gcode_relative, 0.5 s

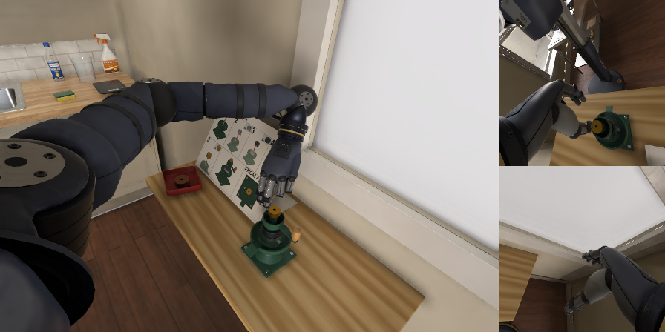R 547 18 549, 0 0 -100, 100 0 0, 96, tips 15 -12 123, 21 106 124, 4 106 125, -13 107 122, -28 104 102. L 416 422 249, 0 1 -100, 69 73 0, 42, tips 15 -18 124, 23 -75 125, 7 -76 125, -10 -40 66, -21 -39 59. Camera 195 12 661, 30 75 -59, 94 -34 5

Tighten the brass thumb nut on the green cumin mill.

T1 G91 G1 X0.0 Y-0.6 Z-0.3
T2 G91 G1 X-35.3 Y-13.1 Z52.2 A-0.2 B0.2 C20.6 S42.0
